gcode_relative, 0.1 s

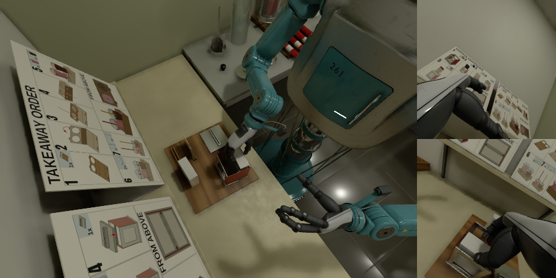R 425 -69 164, 4 21 -98, 98 -21 -1, 35, tips 14 21 125, 21 71 126, 4 71 126. L 460 135 384, 25 -97 4, -90 -24 -37, 96, tips 15 12 123, 21 -106 124, 4 -106 125. Base. Camera 671 111 883, -24 -37 -90, -81 58 -2

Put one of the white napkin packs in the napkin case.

T1 G91 G1 X11.8 Y-6.4 Z2.0 A1.0 B-0.2 C0.6 S42.6
T1 M100 (thumb) 0.0 -3.2 0.1
T1 M100 (index) 0.0 3.3 0.0
T1 M100 (middle) 0.0 3.3 0.0
